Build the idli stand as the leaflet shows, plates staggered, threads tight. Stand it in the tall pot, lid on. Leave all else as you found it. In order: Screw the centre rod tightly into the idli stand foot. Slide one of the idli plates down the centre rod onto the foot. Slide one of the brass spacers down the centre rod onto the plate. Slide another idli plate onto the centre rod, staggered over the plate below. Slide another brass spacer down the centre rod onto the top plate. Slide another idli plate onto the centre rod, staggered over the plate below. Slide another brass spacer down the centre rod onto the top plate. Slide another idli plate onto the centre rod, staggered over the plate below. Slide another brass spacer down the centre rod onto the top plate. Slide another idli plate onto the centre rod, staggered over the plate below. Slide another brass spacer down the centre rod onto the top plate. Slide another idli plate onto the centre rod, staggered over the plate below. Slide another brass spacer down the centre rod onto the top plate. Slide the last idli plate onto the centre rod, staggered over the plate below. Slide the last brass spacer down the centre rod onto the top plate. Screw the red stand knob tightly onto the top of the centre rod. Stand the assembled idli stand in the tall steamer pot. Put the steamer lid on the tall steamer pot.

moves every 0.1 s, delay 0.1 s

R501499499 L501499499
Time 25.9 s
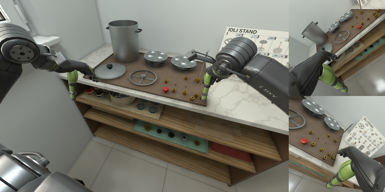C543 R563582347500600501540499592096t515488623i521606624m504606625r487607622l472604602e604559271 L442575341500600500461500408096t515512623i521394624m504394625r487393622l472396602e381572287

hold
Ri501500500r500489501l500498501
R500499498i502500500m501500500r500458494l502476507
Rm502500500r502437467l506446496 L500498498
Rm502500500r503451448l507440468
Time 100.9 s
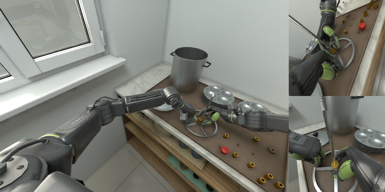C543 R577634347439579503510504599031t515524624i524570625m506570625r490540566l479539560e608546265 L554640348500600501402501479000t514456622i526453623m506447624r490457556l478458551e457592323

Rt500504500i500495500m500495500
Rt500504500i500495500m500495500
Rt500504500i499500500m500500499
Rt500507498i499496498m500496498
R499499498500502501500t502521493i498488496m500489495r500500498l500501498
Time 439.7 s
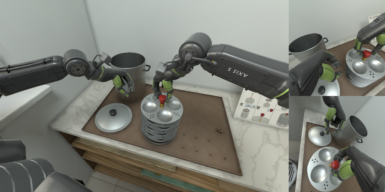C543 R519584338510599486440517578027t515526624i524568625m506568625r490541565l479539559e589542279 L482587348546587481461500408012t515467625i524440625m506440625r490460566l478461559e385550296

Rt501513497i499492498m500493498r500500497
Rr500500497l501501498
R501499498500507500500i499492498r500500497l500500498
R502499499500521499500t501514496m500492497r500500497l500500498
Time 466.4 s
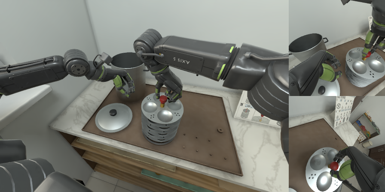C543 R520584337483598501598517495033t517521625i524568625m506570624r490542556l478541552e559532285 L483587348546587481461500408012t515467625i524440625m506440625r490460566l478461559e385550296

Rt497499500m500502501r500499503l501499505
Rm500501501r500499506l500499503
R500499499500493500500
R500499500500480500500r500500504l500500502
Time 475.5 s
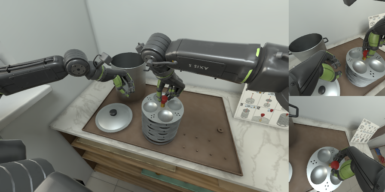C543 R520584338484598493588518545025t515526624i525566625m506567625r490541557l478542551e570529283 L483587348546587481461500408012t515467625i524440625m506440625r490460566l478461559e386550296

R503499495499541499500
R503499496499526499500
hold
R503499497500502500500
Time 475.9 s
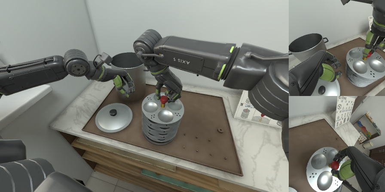C543 R520584337483599501598517496025t515526624i524565625m506566625r490542556l478542551e560531285 L483587348546587481461500408012t515467625i524440625m506440625r490460566l478461559e386550296

hold
R502499497
R502499497499500500500t501517496i498493498m500494498r500501500
Rt500507498i499497499m500498499
Rt500499500i500501500m500501500r500499500
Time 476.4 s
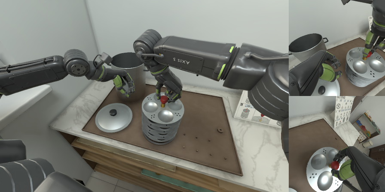C543 R520584337483598502598517495025t515525624i524565625m506566625r490542556l478542551e559531285 L483587348546587481461500408012t515467625i524440625m506440625r490460566l478461559e386550296

Rt500498500i500503500m500503500r500499500
Rt499498499i500505500m500506500
Rt499497499i500508500m500507500r500500503l500499503
Ri500506500r500499504
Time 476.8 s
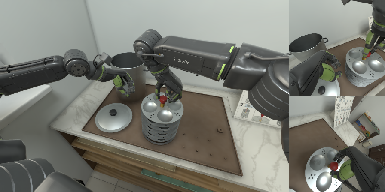C543 R520584337483599501598517495034t515520624i524568625m506569625r490542556l478542551e559531286 L483587348546587481461500408012t515467625i524440625m506440625r490460566l478461559e385550296

Rt500498500l501498506
R499499499500499500500t500500501r500499505
R500499499500488500500t500501500l500500503
R500499499500474501500t500502500r500500504l500500502
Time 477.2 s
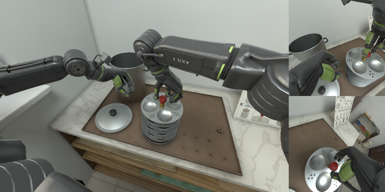C543 R520584337483599501598517496042t515518624i524574625m506574625r490540561l479539557e559532286 L483587348546587481461500408012t515467625i524440625m506440625r490460566l478461559e385550296

R501499500500460501500l500500502
R501499500500449501500r500500502
R500499500500444500500
R498499500500443500500
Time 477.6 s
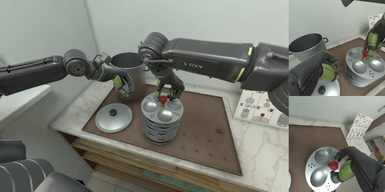C543 R520584337485598491585518550040t515519624i524574625m506574625r490540565l478540559e568530284 L483587348546587481461500408012t515467625i524440625m506440625r490460566l478461559e385550296

R497499500500443501500
R498499499500443501500
R498499498500444500500
R498499498500445501500
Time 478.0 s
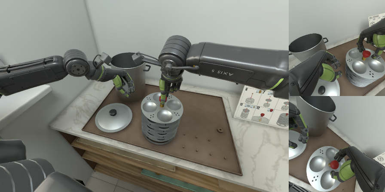C543 R519584338497598483516517597040t515519624i524574625m506574625r490540566l478540559e582532280 L483587348546587481461500408012t515467625i524440625m506440625r490460566l478461559e385550296

R499499498500451501500
R499499498500461500500
R499499498500475500500
hold
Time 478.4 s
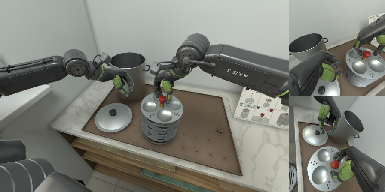C543 R519584338510598485448517583040t515519624i524574625m506574625r490540566l478540559e588540279 L482587348546587481461500408012t515467625i524440625m506440625r490460566l478461559e385550296

hold
hold
Rt500504500i500495500m500496500
hold
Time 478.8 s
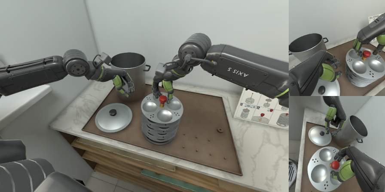C543 R519584338511598486441517578039t515520624i524574625m506574625r490540566l478540559e589541279 L482587348546587481461500408012t515467625i524440625m506440625r490460566l478461559e385550296

R500499499t500504500i500495500
R500499499500501500500t500503500i500495500m501496500
R501499499500511500500t500503500i500495500
R502499499500523500500t500503500i499500500m500496500
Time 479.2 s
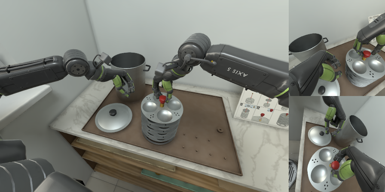C543 R519584338510598486443518580029t515524624i524568625m506569625r490540566l478540559e588541279 L482587348546587481461500408012t515467625i524440625m506440625r490460566l478461559e385550296

R503499499500535500500t501500500i499499500m499500500
R503499498500542499500t501507499i499495499m500497499r500500499
R503499498501545499500t502514497i499491498m500494498r500500497l500500497
R503499498501546499500t501516496i499489497m500492497l501500497
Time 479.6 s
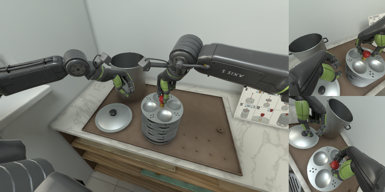C543 R519584338501598482493518598027t515526624i524568626m506569625r490540565l478540559e586535279 L482587348546587481461500408012t515467625i524440625m506440625r490460566l478461559e385550296

R503499498500546500500t501511497i499491498m500494498r500500497
R504499498500545500500r500500497l501501498
R504499498500539499500t501511497l500500498
R503499498500529499500t501514496r500500497l500500498
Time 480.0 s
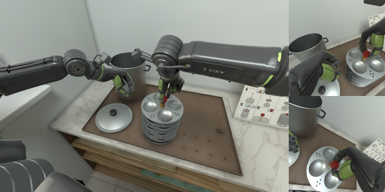C543 R520584338490598486556517581026t515526624i525567626m507567625r491540561l479540555e577530281 L483587348546587481461500408012t515467625i524440625m506440625r490460566l478461559e385550296

R502499498500516500500t501516495i498491497m499495498l500500498
Rt501518495i498490497m499494498r500501497l500501498
Rt502518495l500501498
R503498498500500500500l500501498
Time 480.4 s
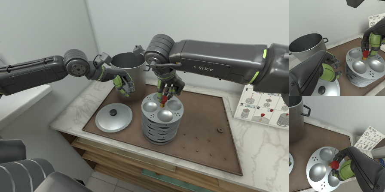C543 R520585338487599488572517568025t515526624i525566625m506566624r491541558l479541553e572529283 L483587348546587481461500408012t515467625i524440625m506440625r490460566l478461559e386550296

R503498498500502500500r499501499
R503499498500511500500
R503499498500521500500
R503499497500531500500i497490497r500501499
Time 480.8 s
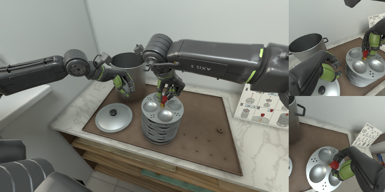C543 R520584338486599490579517558025t515526624i525566625m506566624r490542557l478541551e571529283 L483587348546587481461500408012t515467625i524440625m506440625r490460566l478461559e385550296

R503499497500538500500
R502499497500535500500
R502498497500527500500
R503498497500515500500
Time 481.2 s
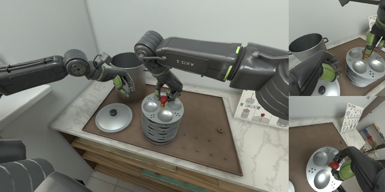C543 R520585337483599498598517513025t515526624i524566625m506566624r490542556l478541551e562530285 L483587348546587481461500408012t515467625i524440625m506440625r490460566l478461559e386550296

R503498497500505500500
hold
hold
Rt501514497i499492498m500496499
Rt500505499i500497499m500499499
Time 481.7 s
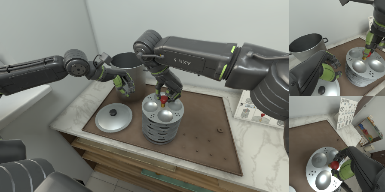C543 R520584337483599499598517504025t515526624i524566625m506566624r490542556l478541551e560531285 L483587348546587481461500408012t515467625i524440625m506440625r490460566l478461559e385550296

Rt500499500i500501500m500501500
Rt500497500i499504500m500504500
Rt499496499i499506500m500506500
Rt499496500i500507500m500506501r500500503l500500503
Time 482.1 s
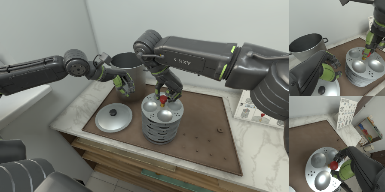C543 R520584337483599499599517504032t515522624i524569625m506568624r490542556l478541551e560531285 L483587348546587481461500408012t515467625i524440625m506440625r490460566l478461559e385550296

Rt500497500m500505501r500499504l500499503
Rt500499501i500502500r500498507l501498506
R500500499500498500500
R500499499500486501500t500501500m501501500r500499505l500500503
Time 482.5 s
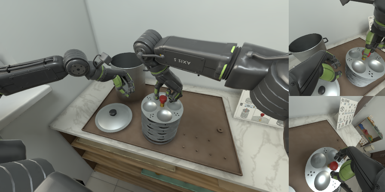C543 R520584337483599499598517504041t515518624i524574625m506574625r490540562l479540556e560531285 L483587348546587481461500408012t515467625i524440625m506440625r490460566l478461559e385550296

R500499499500472501500r500500502l500500502
R500499500500459500500r500500502
R500499500500450501500
R499499500500446501500l500500501
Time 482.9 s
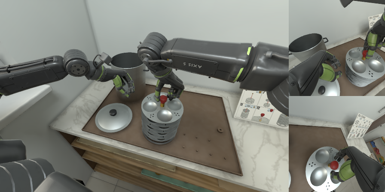C543 R520584338485599491585517550040t515519624i524574625m507575625r490540566l479539559e566530284 L483587348546587481461500408012t515467625i524440625m506440625r490460566l478461559e385550296

R499499500500445501500
R498499499500445500500
R498499498500445500500
R498499498500445501500
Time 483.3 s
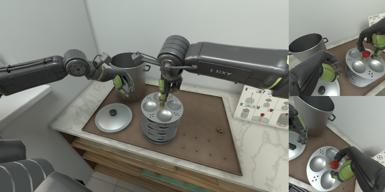C543 R519584338497598483519517597040t515519624i524574625m507575625r490540566l478539560e580531281 L483587348546587481461500408012t515467625i524440625m506440625r490460566l478461559e385550296

R498499498500447501500
R499499498500455501500
R499499498500465501500
R500499498500480500500
